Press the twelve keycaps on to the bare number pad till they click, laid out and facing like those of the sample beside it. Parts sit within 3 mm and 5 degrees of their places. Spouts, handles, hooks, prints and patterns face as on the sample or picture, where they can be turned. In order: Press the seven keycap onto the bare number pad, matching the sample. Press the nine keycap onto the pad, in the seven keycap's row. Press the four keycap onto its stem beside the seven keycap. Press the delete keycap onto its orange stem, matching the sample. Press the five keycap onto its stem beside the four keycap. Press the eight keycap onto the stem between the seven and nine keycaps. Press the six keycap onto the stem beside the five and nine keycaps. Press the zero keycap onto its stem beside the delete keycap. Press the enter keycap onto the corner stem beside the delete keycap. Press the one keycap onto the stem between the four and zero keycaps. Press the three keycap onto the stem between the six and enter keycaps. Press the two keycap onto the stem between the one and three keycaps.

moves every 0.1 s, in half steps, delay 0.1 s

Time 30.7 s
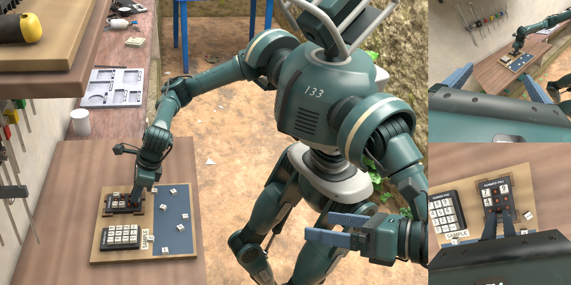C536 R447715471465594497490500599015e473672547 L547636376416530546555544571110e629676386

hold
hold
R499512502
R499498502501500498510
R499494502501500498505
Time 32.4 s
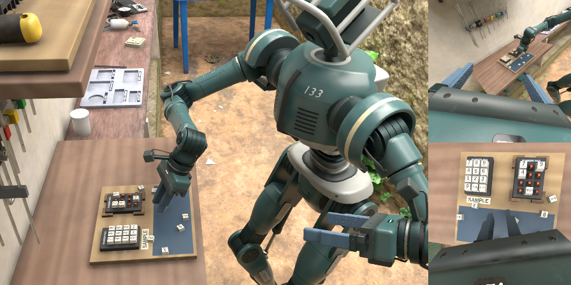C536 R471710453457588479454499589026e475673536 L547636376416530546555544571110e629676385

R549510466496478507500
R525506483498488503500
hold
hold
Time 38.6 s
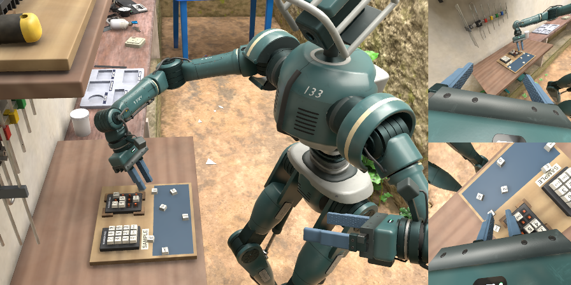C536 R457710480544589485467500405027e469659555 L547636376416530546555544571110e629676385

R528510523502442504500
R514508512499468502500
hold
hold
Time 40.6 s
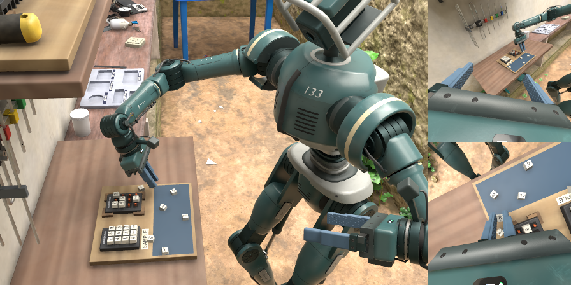C536 R460711483543590494484501401015e469659553 L547636376416530546555544571110e629676385

R471494478498594499500
R468500479500600500500
R466500480500600500500
R466500480500600500500
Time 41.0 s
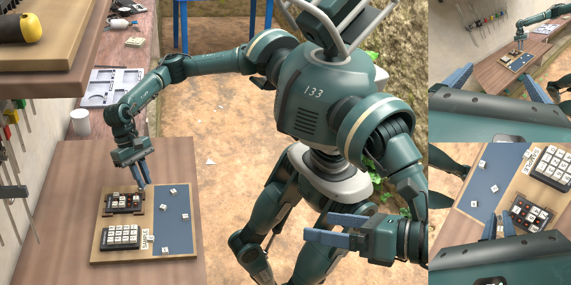C536 R454710478529590468425500434015e470658563 L547636376416530546555544571110e629676386

R466500480500602500500
R464500481500602500500
R465500484500602500500
R464500486500602500500
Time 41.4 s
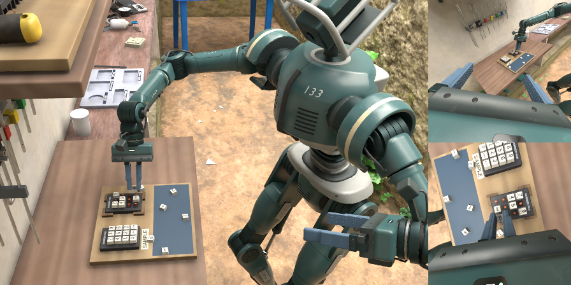C536 R446710474499590457400500503015e472658569 L547636376416530546555544571110e629676386

R466500487498602499500
R466500487500602500500
R464502488500602500500
R463502490500602500500
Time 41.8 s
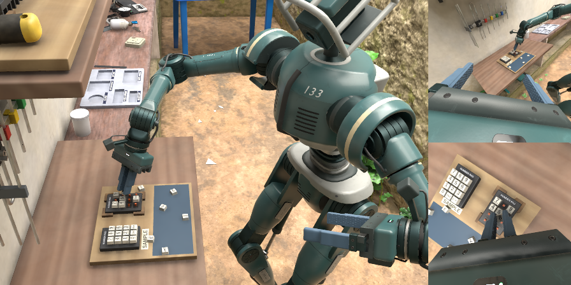C536 R438710471467590472435500576015e470660560 L547636376416530546555544571110e629676386

R469502492500598500500
R478502493500578500500
R484502494500552500500
R491500499500526500500
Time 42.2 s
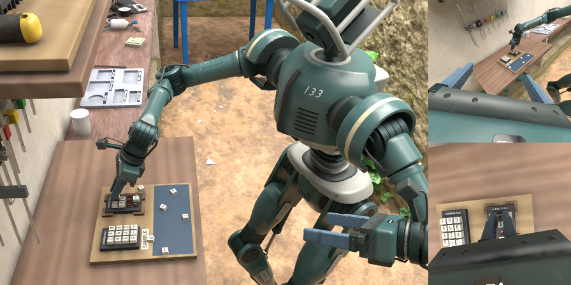C536 R433711469457590493484499599015e469662549 L547636376416530546555544571110e629676386

hold
hold
hold
R502504501
R502508501
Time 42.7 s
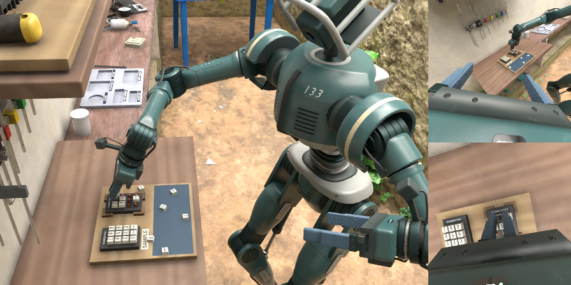C536 R432711469457590497491499600015e470662546 L547636376416530546555544571110e629676386

R500514500
R500516500
R500512500
R500504500500498500510
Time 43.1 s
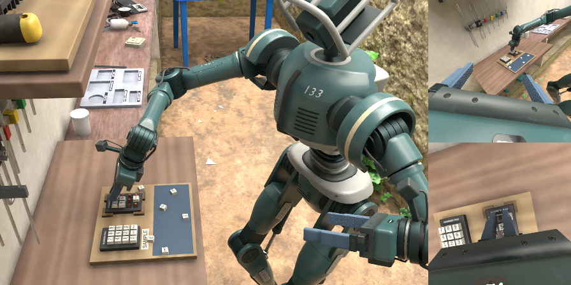C536 R433713470457590496491499600015e470663546 L547636376416530546555544571110e629676386

R500502500500498500505
R500500500
R500492500
R500484500
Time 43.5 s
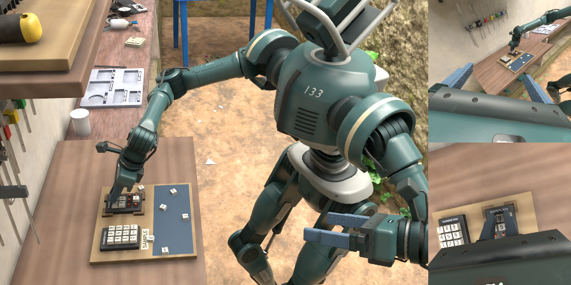C536 R433714470457590496490500599020e470663546 L547636376416530546555544571110e629676386

hold
R500494500
hold
hold
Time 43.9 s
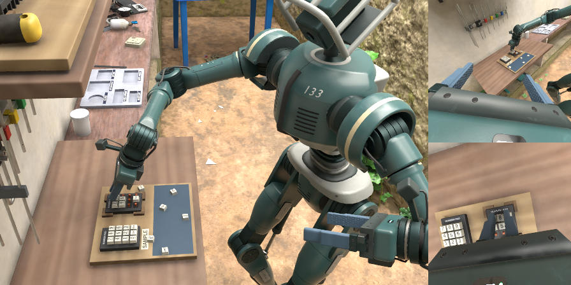C536 R433711470457590496490499599020e470662546 L547636376416530546555544571110e629676386

R498504499500502500500
R498506499500504500500
R499510497
R500510500
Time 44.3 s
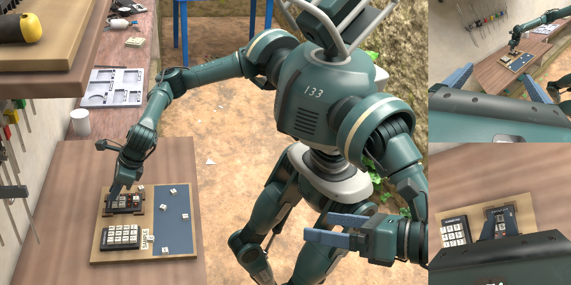C536 R432712469457590497491499600020e470662545 L547636376416530546555544571110e629676386

hold
R500502500
R500502500500500500495
hold
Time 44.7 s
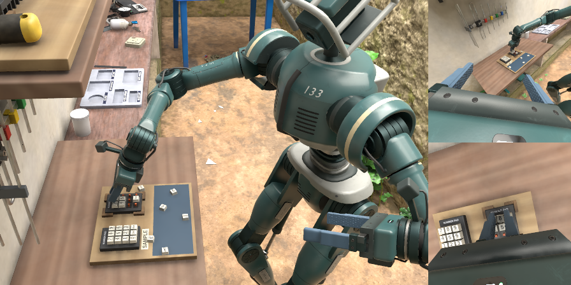C536 R432713469457590497492500600020e470663545 L547636376416530546555544571110e629676386

hold
R500500500
R500500500500500500505
hold
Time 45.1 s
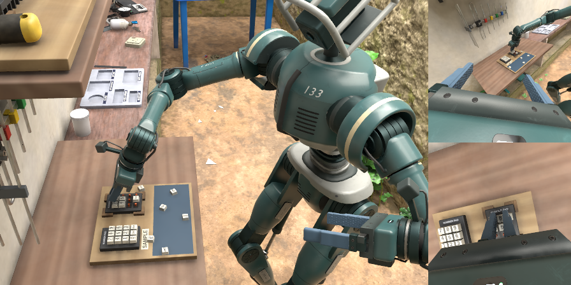C536 R432713469457590497491500600015e470663545 L547636376416530546555544571110e629676386

R500498500
R500492500
R500484500
R500488500
